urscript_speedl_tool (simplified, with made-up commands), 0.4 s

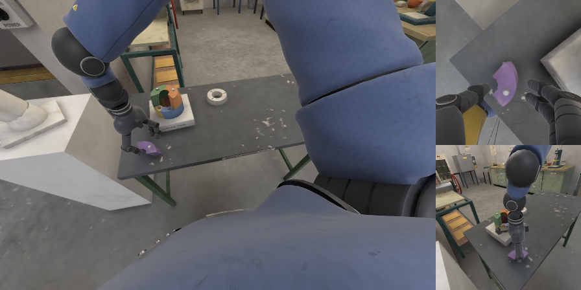R -302 503 348, 0 100 0, 45 0 89, 72, tips 0 -48 177, 15 47 178, -15 46 178. Base. Camera 577, 0 83 55, 100 0 0

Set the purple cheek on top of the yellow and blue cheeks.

speedl(in_tool([-0.001, 0.000, 0.071, -0.01, 0.00, 0.00]), a=5)
rq_move(192)
set_thumb([0.000, 0.036, 0.000])
set_index([0.000, -0.036, 0.000])
set_middle([0.000, -0.035, 0.000])
set_base([0.000, 0.000, 0.000])
